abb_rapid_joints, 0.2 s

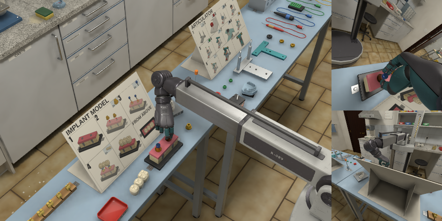R joints 8 89 265 27 -115 -130, 707 -29 978, 0 0 -100, -61 79 0, 21, tips 15 31 122, 24 65 123, 7 67 124, -8 28 66, -17 31 58. Torso joints 689. Base. Camera 118 890 2227, 38 -59 -71, -84 -54 -1
MoveAbsJ [8.4,89.2,265.3,27.3,-114.9,-130.4], vmax, fine, tool0;
g_MoveTo 20.7;
Set_thumb [14.5,30.7,121.6];
Set_index [23.6,65.3,122.6];
Set_middle [6.7,67.3,123.7];
Set_ring [-7.7,28.5,66.2];
Set_little [-17.4,31.3,57.7];
Set_torso [688.8];
Set_base [0.0,0.0,0.0];

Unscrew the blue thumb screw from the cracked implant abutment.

g_MoveTo 23.8;
Set_thumb [14.8,29.2,121.6];
Set_index [23.7,69.2,122.6];
Set_middle [6.7,67.3,123.0];
Set_ring [-8.7,31.5,73.2];
Set_little [-17.4,31.3,67.7];
Set_base [-0.2,0.0,0.0];
